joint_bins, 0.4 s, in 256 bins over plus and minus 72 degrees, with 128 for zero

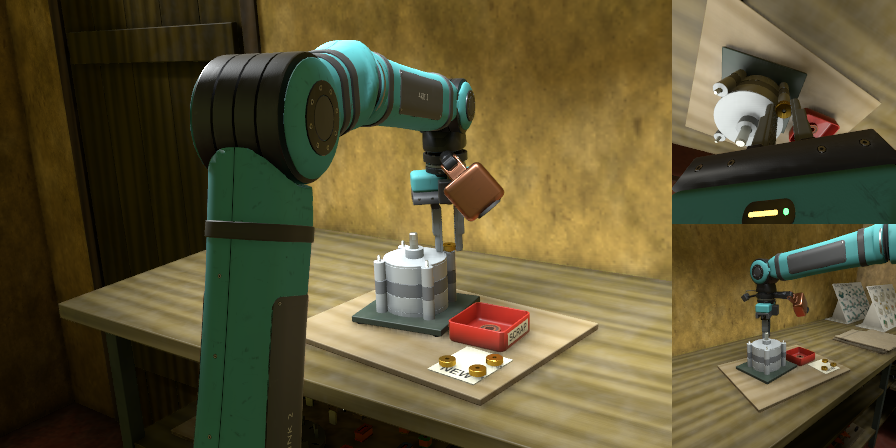R joints -8 11 90 0 78 157, 764 97 124, 1 0 -100, 52 -86 1, 20. Camera -375 -445 509, 80 54 -26, 54 -84 -7

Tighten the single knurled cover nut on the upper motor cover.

128 128 128 128 129 133 0
